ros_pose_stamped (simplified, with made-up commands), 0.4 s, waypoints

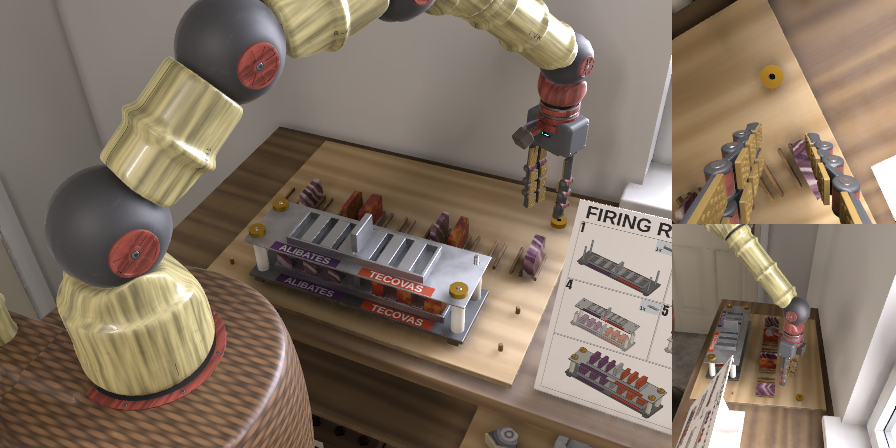R 704 -330 112, -1 0 -100, -46 -89 0, 42. Base. Camera -388 -516 956, 67 38 -63, 44 -90 -8
pose: {position: {x: 0.7036, y: -0.3297, z: 0.1121}, orientation: {x: -0.972, y: 0.234, z: 0.004, w: 0.001}}
gripper: {position: 0.0416}
base: {forward: 0.0000, left: 0.0000, turn_left: 0.000}

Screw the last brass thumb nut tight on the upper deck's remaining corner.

pose: {position: {x: 0.7645, y: -0.3455, z: 0.0657}, orientation: {x: -1.000, y: 0.024, z: -0.002, w: 0.001}}
base: {forward: 0.0007, left: -0.0004, turn_left: 0.000}
